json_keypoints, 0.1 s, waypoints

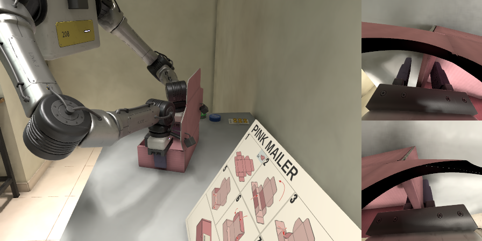R 394 -111 27, 1 0 -100, -4 -100 0, 9. L 401 123 39, 1 24 -97, -3 -97 -24, 45. Base. Camera 616 -825 483, -20 90 -38, 98 22 0
{"right": {"points": [393.3, -111.2, 147.0, 394.6, -96.2, 27.0, 393.6, -125.6, 26.9]}, "left": {"points": [399.9, 94.4, 155.6, 400.0, 91.7, 31.3, 402.2, 154.9, 47.0]}, "base": [0.0, 0.0, 0.000]}

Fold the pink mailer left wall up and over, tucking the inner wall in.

{"right": {"points": [392.6, -110.4, 138.2, 393.0, -97.0, 18.1, 392.0, -124.9, 18.2]}, "left": {"points": [399.7, 95.8, 155.3, 399.9, 107.0, 34.3, 401.2, 144.4, 43.9]}, "base": [-0.1, 0.4, 0.000]}
